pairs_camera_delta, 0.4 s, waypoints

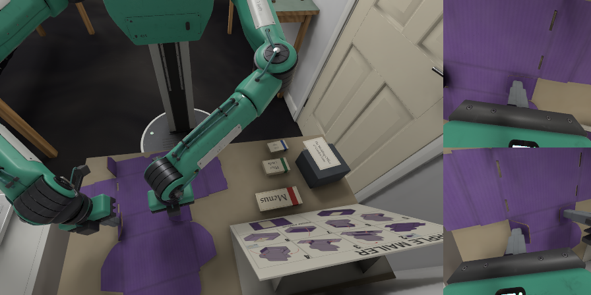R -293 203 596, 21 50 84, 93 -36 -3, 0. L -138 185 651, -8 56 83, 96 -19 22, 0. Base. Camera 670, 4 -55 -83

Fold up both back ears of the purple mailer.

R: position x=+22 y=+11 z=+28 rotation rx=-2.0 ry=-9.8 rz=+6.3 | L: position x=-1 y=+3 z=+5 rotation rx=-0.1 ry=-0.1 rz=+0.0 | base forward=+0 left=+0 turn_left=+0.0
